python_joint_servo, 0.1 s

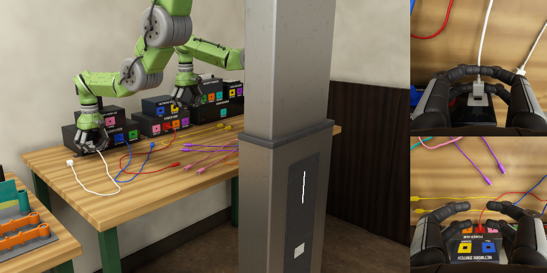R joints -15 -21 57 68 48 -131 -27, 443 -98 145, 0 0 -100, 0 100 0, 25, tips 18 -20 131, 18 20 131, -18 20 131, -18 -20 131. L joints 8 16 14 56 31 -103 -65, 545 267 30, 1 1 -100, -1 100 1, 0, tips 17 5 130, 18 -3 130, -18 -15 130, -18 15 130. Torso joints 842. Base. Camera -659 762 477, 72 -62 -31, -66 -75 -2
right.servo_j([-0.266, -0.364, 1.003, 1.182, 0.838, -2.293, -0.469])
right.gripper.move(0.025)
right.move_thumb(0.018, -0.020, 0.131)
right.move_index(0.018, 0.020, 0.131)
right.move_middle(-0.018, 0.020, 0.131)
right.move_ring(-0.018, -0.020, 0.131)
left.servo_j([0.141, 0.281, 0.242, 0.981, 0.547, -1.793, -1.140])
left.gripper.move(0.000)
left.move_thumb(0.017, 0.005, 0.130)
left.move_index(0.018, -0.003, 0.130)
left.move_middle(-0.018, -0.015, 0.130)
left.move_ring(-0.018, 0.015, 0.130)
torso.move(0.842)
base.move(0.000, 0.000, 0.000)

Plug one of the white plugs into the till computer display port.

right.servo_j([-0.266, -0.365, 1.003, 1.183, 0.838, -2.293, -0.469])
right.move_index(0.018, 0.021, 0.131)
right.move_ring(-0.018, -0.021, 0.131)
left.servo_j([0.140, 0.299, 0.233, 0.964, 0.542, -1.781, -1.144])
left.move_thumb(0.019, -0.020, 0.106)
left.move_index(0.018, 0.033, 0.089)
left.move_middle(-0.018, 0.024, 0.092)
left.move_ring(-0.018, -0.023, 0.092)
